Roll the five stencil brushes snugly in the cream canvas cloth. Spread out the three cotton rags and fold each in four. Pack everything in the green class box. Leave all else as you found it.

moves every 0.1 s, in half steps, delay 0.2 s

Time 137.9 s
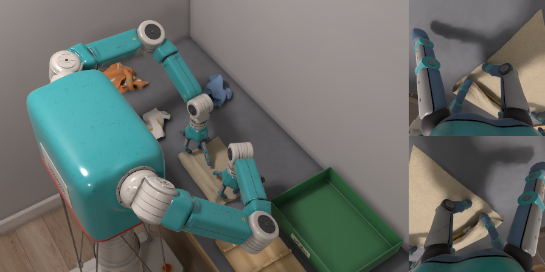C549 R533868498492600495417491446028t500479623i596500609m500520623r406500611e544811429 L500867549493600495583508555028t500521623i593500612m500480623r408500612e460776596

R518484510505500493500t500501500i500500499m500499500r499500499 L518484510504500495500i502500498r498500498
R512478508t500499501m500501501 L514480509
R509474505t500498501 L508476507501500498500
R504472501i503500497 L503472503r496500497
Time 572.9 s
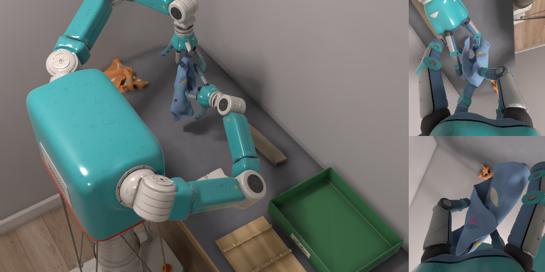C549 R502817571446541574416477451034t500476623i596500608m500524623r408500612e538807461 L491784573500600500451500413000t500511621i575500621m500501623r417500619e430738612

R499498485
R501496490
R499496496
hold
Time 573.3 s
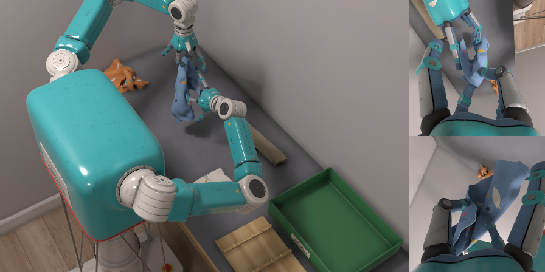C549 R503817567446541574416477451034t500476623i596500608m500524623r408500612e539808458 L491784573500600500451500413000t500511621i575500621m500501623r417500619e430738612

hold
hold
hold
Rt500504500m500495500
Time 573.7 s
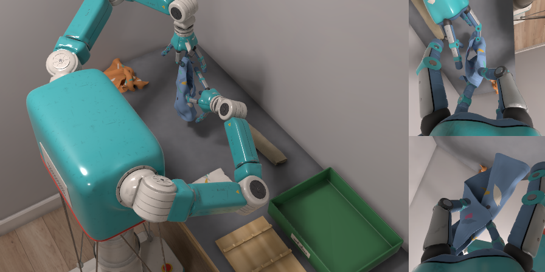C549 R503817567446541574416477451034t500476623i596500608m500524623r408500612e539808457 L491784573500600500451500413000t500511621i575500621m500501623r417500619e430738612

hold
Rt500504500m500495500
Rt500504500m500495500
Rt500504500m500495500
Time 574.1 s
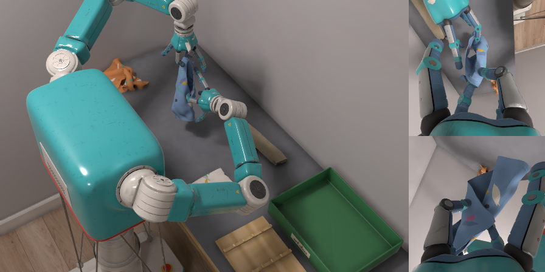C549 R503817567446541574416477451028t500479623i596500608m500521623r408500612e539808457 L491784573500600500451500413000t500511621i575500621m500501623r417500619e430738612

Rt500504501m500495500
Rt500504501m500494500
Rt500505500m500494500
Rt500506500m500494500
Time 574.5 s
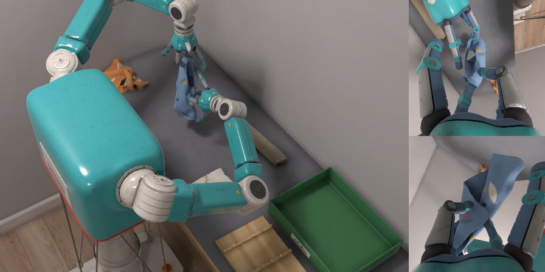C549 R503817567446541574416477451018t500484623i596500608m500515623r408500612e539808457 L491784573500600500451500413000t500511621i575500621m500501623r417500619e430738612

Rt500506500m500494500
Rt500506500m500494500
Rt500506500m500493500
Rt500506499m500492501
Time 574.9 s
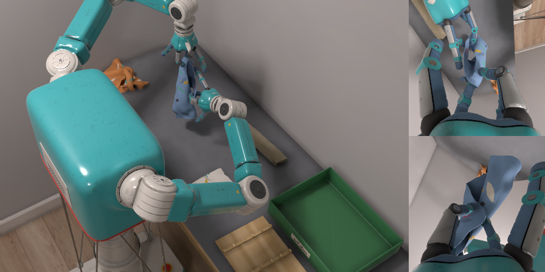C549 R503817567446541574416477451006t500490624i596500608m500509624r408500612e539808457 L491784573500600500451500413000t500511621i575500621m500501623r417500619e430738612

Rt500507499m500491500
Rt500508498
Rt500508496i500500501m500486494
Rt500516490i498500502m500475486r499500499
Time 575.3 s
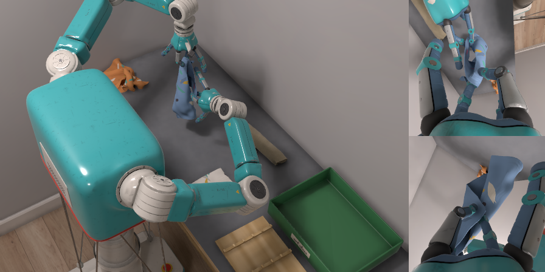C549 R503817567446541574416477451000t500493625i596500608m500507628r408500612e539808457 L491784573500600500451500413000t500511621i575500621m500501623r417500619e430738612

Rt500522485i495500504m500466478r501500501
Rt500523485i495500504m500465477r504500503
Ri495500504m500466477r504500503
Ri495500504r504500503
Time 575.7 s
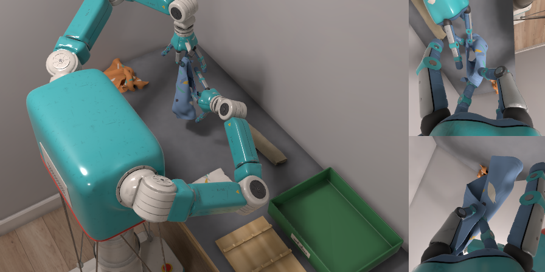C549 R503817567446541574416477451000t500493625i594500610m500505627r409500613e539808457 L491784573500600500451500413000t500511621i575500621m500501623r417500619e430738612

Ri495500504r504500503
Rt500521486i494500504
Ri494500504
Ri494500503
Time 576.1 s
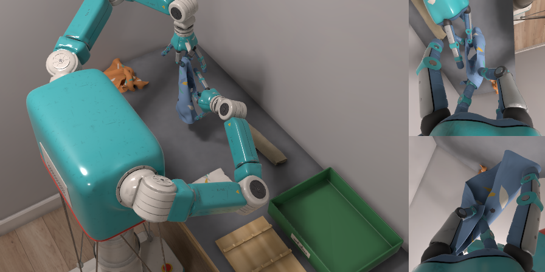C549 R503817567446541574416477451000t500495625i588500615m500506628r413500616e539808457 L491784573500600500451500413000t500511621i575500621m500501623r417500619e430738612

Ri494500503
Ri494500503
Ri495500503
Ri496500502
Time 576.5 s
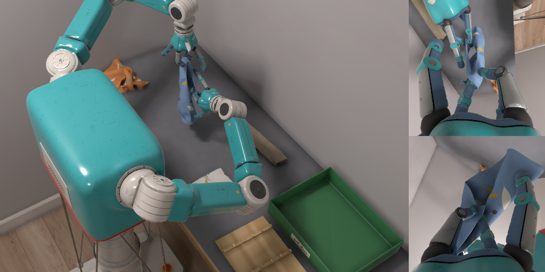C549 R503817567446541574416477451000t500495625i581500619m500506628r415500618e539808457 L491784573500600500451500413000t500511621i575500621m500501623r417500619e430738612

hold
hold
hold
hold
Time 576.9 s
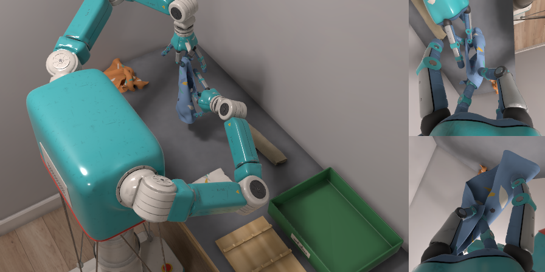C549 R503817567446541574416477451000t500495625i576500622m500506628r415500618e539808457 L491784573500600500451500413000t500511621i575500621m500501623r417500619e430738612

hold
hold
Lt500484489i501500500m500527476r498500498
Lt500492495i507500497m500513488r494500496
Lt500505500i513500493m500489498r493500495
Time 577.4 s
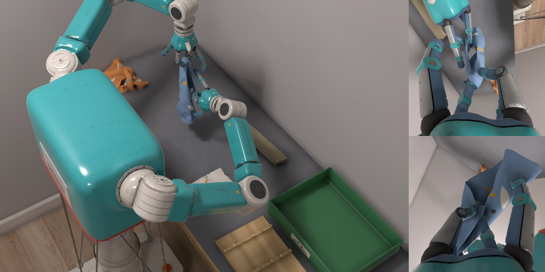C549 R503817567446541574416477451000t500495625i576500622m500506628r415500618e539808457 L491784573500600500451500413000t500511621i575500621m500501623r417500619e430738612

Lt500513502i515500491m500475501r488500491
Lt500516504i513500491m500475501r491500493
Lt500510502i510500493m500481501
Lt500503501m500492500r497500497
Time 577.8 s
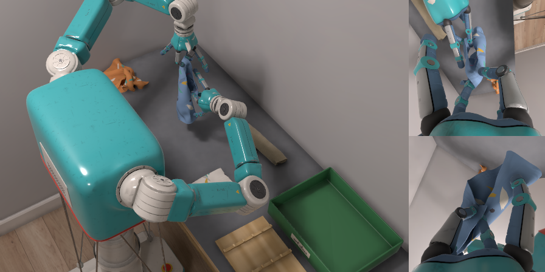C549 R503817567446541574416477451000t500495625i576500622m500506628r415500618e539808457 L491784573500600500451500413009t500515621i587500616m500493621r412500615e430738612

Lm500498500r497500498
hold
hold
hold
